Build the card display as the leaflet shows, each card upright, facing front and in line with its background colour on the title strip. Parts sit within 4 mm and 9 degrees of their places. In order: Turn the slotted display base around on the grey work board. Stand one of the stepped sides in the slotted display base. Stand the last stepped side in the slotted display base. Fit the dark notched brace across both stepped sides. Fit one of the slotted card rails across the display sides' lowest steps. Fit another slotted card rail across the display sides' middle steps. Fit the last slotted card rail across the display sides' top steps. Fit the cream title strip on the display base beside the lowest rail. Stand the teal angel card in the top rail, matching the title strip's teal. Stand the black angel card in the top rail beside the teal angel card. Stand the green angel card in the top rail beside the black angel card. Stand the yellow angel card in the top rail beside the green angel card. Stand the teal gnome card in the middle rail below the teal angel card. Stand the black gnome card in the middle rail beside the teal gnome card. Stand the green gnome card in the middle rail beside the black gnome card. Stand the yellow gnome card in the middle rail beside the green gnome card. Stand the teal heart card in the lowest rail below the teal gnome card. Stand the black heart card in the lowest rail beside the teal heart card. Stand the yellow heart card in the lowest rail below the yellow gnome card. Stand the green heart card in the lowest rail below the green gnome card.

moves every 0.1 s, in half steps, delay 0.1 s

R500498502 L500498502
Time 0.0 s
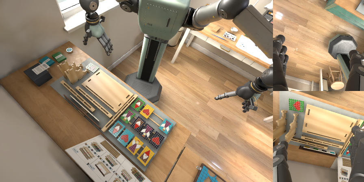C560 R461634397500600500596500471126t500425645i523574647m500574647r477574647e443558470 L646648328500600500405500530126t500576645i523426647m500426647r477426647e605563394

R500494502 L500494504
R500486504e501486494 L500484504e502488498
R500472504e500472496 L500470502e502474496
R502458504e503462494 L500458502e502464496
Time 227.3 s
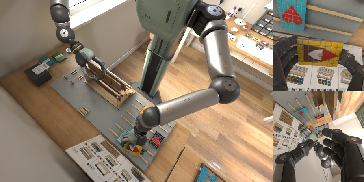C560 R470641350566560455570473566018t500482644i523516646m500517646r477516647e415581459 L516690276487595471585495448083t500552645i523452646m500452646r477451647e594597314

R524482396517494472500 L484474516489534495500
R524482398517496472500 L484474516487534494500
R523484404517496474500 L484472516486534496500
R519486422515496478500 L484472518486534496500
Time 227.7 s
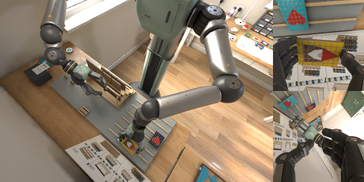C560 R475637327580549467558449564018t500482644i523516646m500517646r477516647e424585431 L512685278483592466569486429083t500552645i523452646m500452646r477451647e594594314

R515488441510498483500 L486472518485534494500
R507492471 L484470520485534494500
R500496496500502498500 L481468522485534494500e498478498
L483468522483534494500
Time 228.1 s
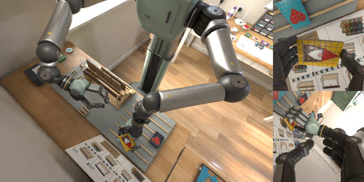C560 R479635313587541473548437561018t500482644i523516646m500517646r477516647e436587414 L509679281477589461547475415083t500552645i523452646m500452646r477451647e596591314

L483468522483532494500
L486470520483532494500
L488470521483532494500
L487468523481532492500
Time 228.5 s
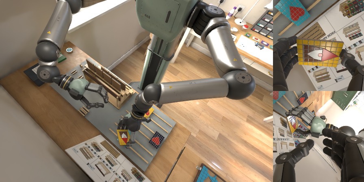C560 R478635314587541472549437560018t500482644i523516646m500517646r477516647e435587414 L505673286471585456523462411083t500552645i523452646m500452646r477451647e597586314

L487466523481532492500
L487466525481532494500
L487466527481530494500
L489466527479530494500
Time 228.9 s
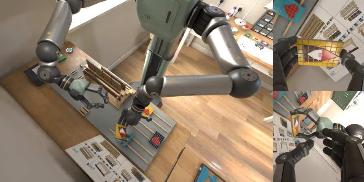C560 R478635313587541472549437560018t500482644i523516646m500517646r477516647e435587414 L502666290464580452499448414083t500552645i523452646m500452646r477451647e599583314

L489464525479530494500e500478500
L491464527479530492500
L491464529477530491500
L493464529477528493500
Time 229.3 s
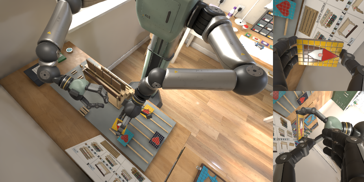C560 R478635313587541472549437560018t500482644i523516646m500517646r477516647e435587414 L500658295457574449478436427083t500552645i523452646m500452646r477451647e600578314

L493464529477528493500
L493462529477528493500
L495462530475526493500
L497464530477524493500
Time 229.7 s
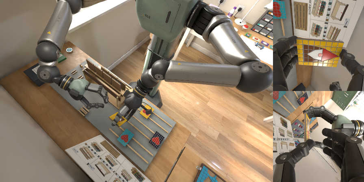C560 R478635313587541472549437560018t500482644i523516646m500517646r477516647e435587414 L498651301449567446460426446083t500552645i523452646m500452646r477451647e602575314

L495466530479524494500
L497474524483518494500
L500484516488510497500
L499490508494506499500
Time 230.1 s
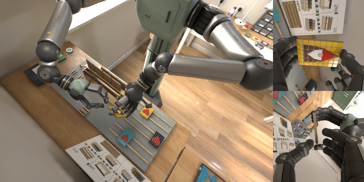C560 R478635313587541472549437560018t500482644i523516646m500517646r477516647e435587414 L497644306443561445448421466083t500552645i523452646m500452646r477451647e603573315

L500496504
hold
hold
hold
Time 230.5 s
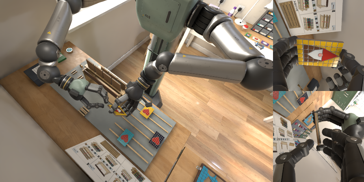C560 R478635313587541472549437560018t500482644i523516646m500517646r477516647e435587414 L497643307442560445447421470083t500552645i523452646m500452646r477451647e604573315

hold
L500496504
R499498506 L498496504
hold
L500498504
hold
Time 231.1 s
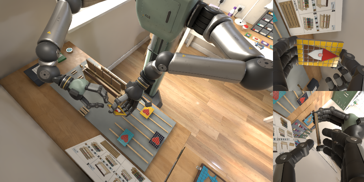C560 R478635314587541472549437560018t500482644i523516646m500517646r477516647e435587414 L496643307442560445447421470083t500552645i523452646m500452646r477451647e603572315

hold
R512504499
R525510497i500499500m500499500r500498500
R539516492t500501500i500499500r500499500
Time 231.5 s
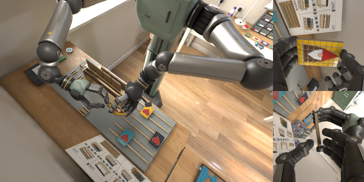C560 R480636313587541472549437560018t500482644i523516646m500517646r477516647e436587414 L496643308442560445447421470083t500552645i523452646m500452646r477451647e603572315

R548520487t500508498i500496499m500496499r500495499
R546520487500498500500t500502500i500499500m500498500r500499500
R531514492t500504499i500498499m500498499r500497499
R520506498t500510496i500494498m500494498r500493498
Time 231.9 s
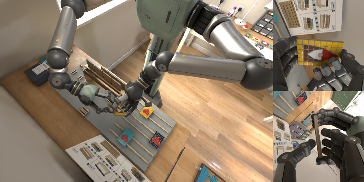C560 R489640310587541473548437561012t500485644i523514646m500514646r477513646e439591411 L496643307442560445447421470083t500552645i523452646m500452646r477451647e603572315

R508500503t500500502i500499501m500499501r500498501
R504498504t500496502i500498501m500498501r500497501
R502498504i500498501m500498501r500503501
Ri500496501m500496501r500502500
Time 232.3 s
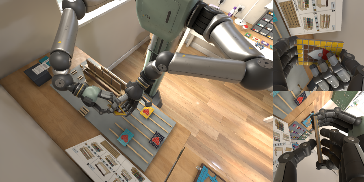C560 R490641309587541473548437561009t500486645i523512646m500512646r477510647e440592410 L496643308442560445447421470083t500552645i523452646m500452646r477451647e603572315

Ri500496500m500496500 Lt500475498i500513500m500514500r500514500
R499498506i500495500m500495500 L500498504t500492500i500505500m500505500r500505500
R499500508t500503499i500498499m500498499r500498499 L497498506t500501500i500499500m500499500r500499500
Rt500514494i500493497m500493497r500493497
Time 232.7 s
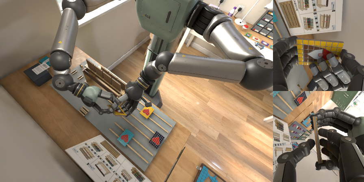C560 R490641310587541473548437561007t500484645i523508647m500508647r477512647e440592410 L496643307442560445447421470084t500553645i523451646m500451646r477451647e603572315

Rt500523489i500489495m500489495r500488495 L499496506i500499500m500499500r500499500
R500498504t500525486i500487493m500487493r500487494 Lt500501500i500499500m500499500r500499500
R500498504t500523487m500486493r500489495 L502498504t500502500i500497500m500497500r500497500
R493500507i500486493m500485493 L507494507t500506500i500494500m500494500r500494500
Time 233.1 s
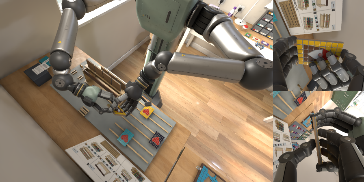C560 R490641310587541473548437561001t500488643i523506646m500507646r477508645e440592410 L496643308442560445447421470088t500555645i523449646m500449646r477449647e602572315

R483502510i500487494r500488495 L513494512502498498500t500505500i500495500m500495500r500495500
R465502520496500504500 L517506510507496493500t500502500i500497500m500497500r500498500e492488501
R446502532493500507500 L517524506513496489500t500499500e492490501
R428500544489498511500 L515550494520494484500e486504498
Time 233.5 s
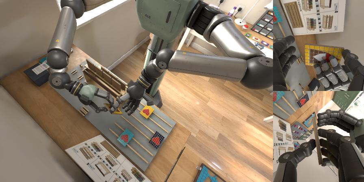C560 R485642312586542472550439562001t500488643i523506646m500507646r477507645e438591412 L499644309445564446445424466097t500559645i523444646m500444647r477444647e602571315

R419496553484498514500 L512570483525490479500e478520495
R415494561482498516500 L511580477529490477500e470524495
R418496565484496516500e461466560 L511584475529490477500
R425496572484496518500 L511584475529490477500
